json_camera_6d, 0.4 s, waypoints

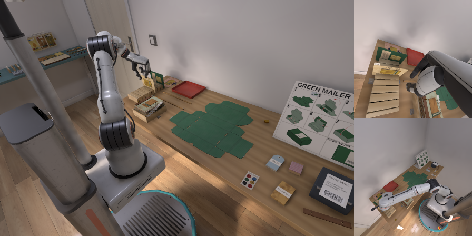R -236 -296 1377, 11 79 61, 94 -28 19, 9, tips 22 43 177, 23 83 179, 9 62 106, -14 57 94, -30 56 84. Base. Camera 749, -10 -79 -60
{"arm": {"position": [-0.236, -0.296, 1.377], "rotation": [-0.316, -0.554, 0.770, 0.943, -0.276, 0.188], "gripper": 0.009, "thumb": [0.022, 0.043, 0.177], "index": [0.023, 0.083, 0.179], "middle": [0.009, 0.062, 0.106], "ring": [-0.014, 0.057, 0.094], "little": [-0.030, 0.056, 0.084]}, "base": [0.000, 0.000, 0.000]}

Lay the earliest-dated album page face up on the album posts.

{"arm": {"position": [-0.229, -0.326, 1.412], "rotation": [-0.579, -0.455, 0.677, 0.809, -0.425, 0.406], "gripper": 0.000, "thumb": [0.022, 0.049, 0.177], "index": [0.023, 0.081, 0.178], "middle": [0.008, 0.062, 0.106], "ring": [-0.014, 0.057, 0.095], "little": [-0.030, 0.056, 0.085]}, "base": [0.000, 0.000, 0.000]}
